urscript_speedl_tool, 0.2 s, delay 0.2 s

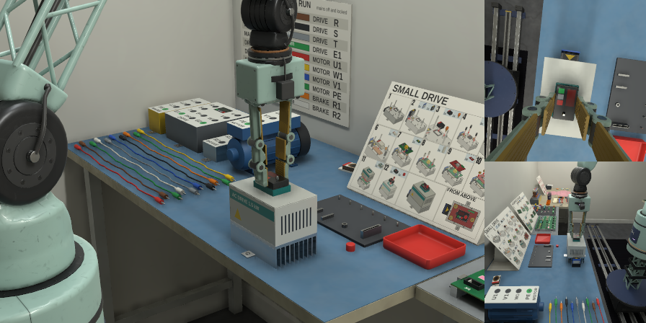R 48 555 1467, 0 100 0, 83 0 56, 40. Base. Camera 734, -1 34 94, 100 3 0

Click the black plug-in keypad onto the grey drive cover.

speedl(in_tool([0.000, 0.000, 0.034, 0.00, 0.00, 0.00]), a=5)
rq_move(210)
set_base([0.000, 0.000, 0.00])
